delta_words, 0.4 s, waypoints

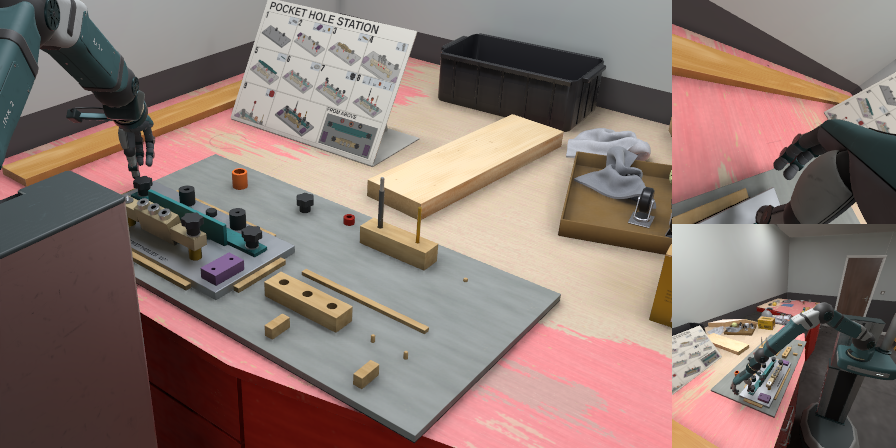R -373 704 1434, 1 100 0, 9 0 100, 41, tips 15 19 124, 24 75 125, 6 75 126. Base. Camera 779, 1 50 87, 100 -1 0

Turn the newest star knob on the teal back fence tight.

R right 9 up 11 near 38 tipaway 3 ccw 20 tipright 17 open 3t500499501i500502500m500500500 B500500500
